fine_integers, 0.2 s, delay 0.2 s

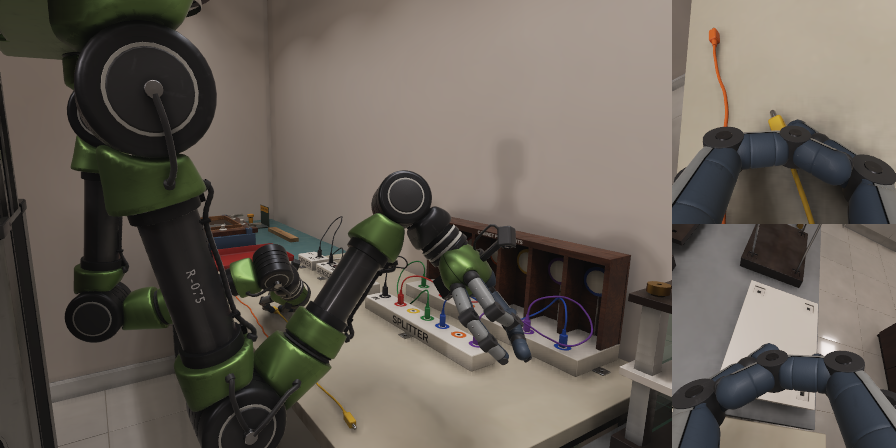R 445 -390 176, -9 -82 -57, -90 -17 40, 0, tips 0 -11 146, 12 -22 97, -12 25 146. L 414 281 3, 5 82 -57, 86 -32 -39, 0, tips 0 10 145, 12 21 97, -12 -11 143. Base. Camera 22 -710 419, 48 85 -19, 87 -49 0
44495,-38984,17602,18523,-12397,5348,0,0,-1136,14560,1151,-2167,9722,-1151,2464,14649,41446,28147,331,-19640,-10866,-6350,0,0,1013,14489,1151,2148,9727,-1151,-1129,14337,0,0,0

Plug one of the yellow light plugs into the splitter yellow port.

44542,-38966,17599,18523,-12391,5339,31,0,-1112,14551,1152,-2200,9729,-1152,2475,14613,41433,28122,117,-19678,-10858,-6298,0,0,-802,13578,1151,2167,9776,-1151,940,13163,-3,8,-4
